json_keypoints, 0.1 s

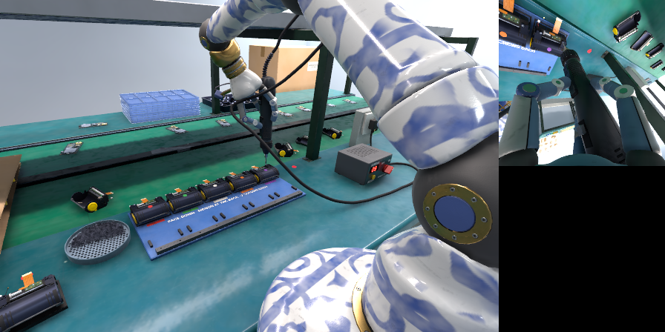R 588 -225 185, -22 -51 -83, 3 -86 51, 33, tips 0 -27 145, 19 12 148, -22 9 149. Base. Camera 41 283 399, 69 -57 -44, -63 -78 3
{"arm": {"points": [615.3, -163.9, 285.4, 587.6, -201.8, 171.8, 589.1, -247.4, 199.1], "thumb": [0.0, -27.4, 145.0], "index": [18.9, 12.2, 148.3], "middle": [-21.9, 8.9, 148.6]}, "base": [0.0, 0.0, 0.000]}

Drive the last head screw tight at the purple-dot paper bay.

{"arm": {"points": [615.4, -164.0, 280.2, 587.9, -208.2, 170.5, 589.0, -240.9, 189.9], "thumb": [0.0, -2.9, 133.7], "index": [-19.6, -10.9, 117.6], "middle": [18.9, -10.9, 117.8]}, "base": [0.1, 0.0, 0.000]}
